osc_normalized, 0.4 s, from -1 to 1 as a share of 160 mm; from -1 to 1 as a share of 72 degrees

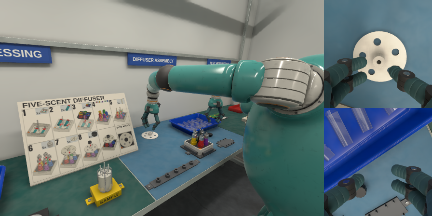R 443 -192 85, -2 -3 -100, -52 -86 4, 36, tips 0 -27 146, 12 26 147, -12 26 147. L 620 178 60, 6 1 -100, -95 -32 -6, 29, tips 0 23 146, 12 -23 146, -12 -23 147. Base. Camera -100 679 436, 75 -60 -28, -62 -79 5

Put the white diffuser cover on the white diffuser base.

[-0.181, 0.372, -0.136, -0.020, 0.002, 0.285, 0.42, 0.000, 0.000, 0.000, 0.000, 0.000, 0.000, 0.000, 0.000, 0.000, 0.000, 0.000, 0.000, 0.000, 0.000, 0.000, 0.53, 0.000, 0.000, 0.000, 0.000, 0.000, 0.000, 0.000, 0.000, 0.000, 0.000, 0.000, 0.000]
